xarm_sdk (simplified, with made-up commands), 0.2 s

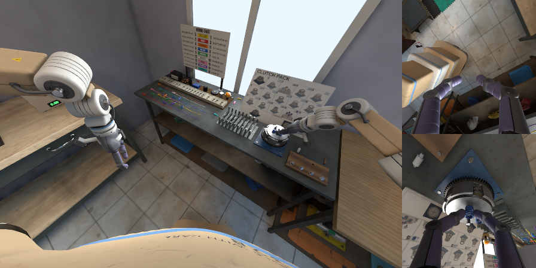R 606 -344 908, 45 14 -88, -29 96 0, 12, tips 0 -14 146, 0 15 146. L 299 321 1002, -11 0 -99, 86 51 -10, 27, tips 0 22 146, 0 -22 147. Base. Head 8 49. Camera 95 11 1437, 64 9 -76, 14 -99 0
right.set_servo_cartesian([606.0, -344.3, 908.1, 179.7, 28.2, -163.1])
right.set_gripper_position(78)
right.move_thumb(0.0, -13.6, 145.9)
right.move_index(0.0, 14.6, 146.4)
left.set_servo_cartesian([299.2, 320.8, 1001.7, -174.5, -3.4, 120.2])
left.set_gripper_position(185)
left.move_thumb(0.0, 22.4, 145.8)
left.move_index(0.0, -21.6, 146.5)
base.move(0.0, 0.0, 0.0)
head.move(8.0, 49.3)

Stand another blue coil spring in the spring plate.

right.set_servo_cartesian([605.7, -344.8, 905.8, 179.7, 28.3, -163.1])
right.set_gripper_position(0)
right.move_thumb(0.0, -4.6, 142.3)
right.move_index(0.0, 1.7, 141.3)
left.set_servo_cartesian([299.0, 320.6, 1001.8, -174.4, -3.4, 120.2])
left.set_gripper_position(188)
left.move_thumb(0.0, 22.7, 145.8)
left.move_index(0.0, -22.1, 146.4)
